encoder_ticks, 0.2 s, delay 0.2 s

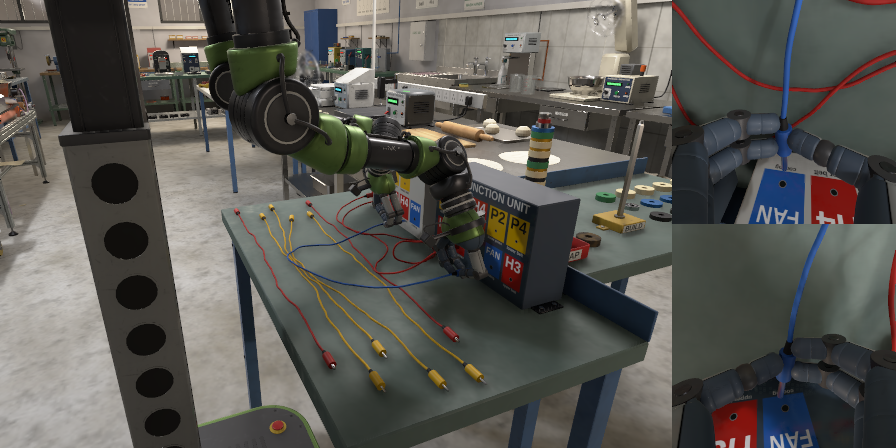R joints -9 -2 80 -34 -75 -72, 466 -203 844, 16 14 -98, -7 99 14, 5, tips 0 -9 127, 12 14 129, -12 12 131. L joints -26 3 73 -33 -84 -57, 465 89 845, 16 -14 -98, 6 99 -13, 5, tips 0 11 128, 12 -11 131, -12 -11 131. Torso joints 819. Base. Camera -60 -850 1280, 35 86 -37, 92 -38 -1
1942,2020,2953,1656,1199,1233,5,0,-9,127,12,14,129,-12,12,131,1748,2083,2884,1669,1096,1396,5,0,11,128,12,-11,131,-12,-11,131,819,0,0,2048

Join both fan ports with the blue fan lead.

1947,2022,2949,1659,1217,1215,0,0,-2,123,12,10,127,-12,3,127,1753,2085,2880,1666,1115,1378,0,0,5,125,12,-5,127,-12,-5,128,819,0,0,2048
